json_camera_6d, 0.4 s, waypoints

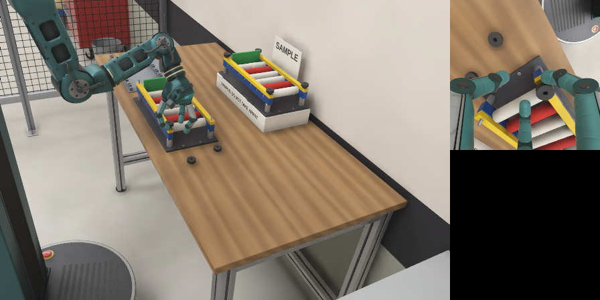R -145 -78 1255, -7 82 57, -78 -40 48, 52, tips 0 -34 153, 30 17 152, -29 17 152. Base. Camera 756, 7 -82 -57
{"arm": {"position": [-0.145, -0.078, 1.255], "rotation": [-0.622, 0.410, -0.667, -0.780, -0.404, 0.478], "gripper": 0.052, "thumb": [0.000, -0.034, 0.153], "index": [0.030, 0.017, 0.152], "middle": [-0.029, 0.017, 0.152]}, "base": [0.000, 0.000, 0.000]}

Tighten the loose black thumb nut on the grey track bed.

{"arm": {"position": [-0.150, -0.098, 1.284], "rotation": [-0.621, 0.410, -0.668, -0.780, -0.402, 0.479], "gripper": 0.042, "thumb": [0.000, -0.034, 0.153], "index": [0.027, 0.016, 0.152], "middle": [-0.029, 0.017, 0.152]}, "base": [0.000, 0.000, 0.000]}
